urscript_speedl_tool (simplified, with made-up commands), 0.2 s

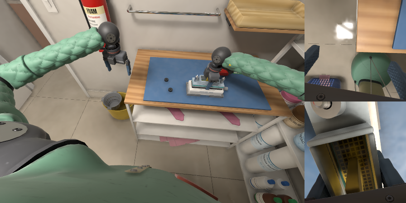R 349 615 561, 0 100 0, -9 0 -100, 58. L -185 496 552, 0 100 0, 96 0 -29, 110. Base. Camera 694, 0 82 57, 100 0 0

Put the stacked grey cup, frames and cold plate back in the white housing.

right: speedl(in_tool([-0.001, 0.000, 0.008, -0.01, -0.03, 0.00]), a=5)
right: rq_move(87)
left: speedl(in_tool([0.000, 0.000, 0.000, 0.00, 0.00, 0.00]), a=5)
left: rq_move(0)
set_base([0.000, 0.000, 0.00])
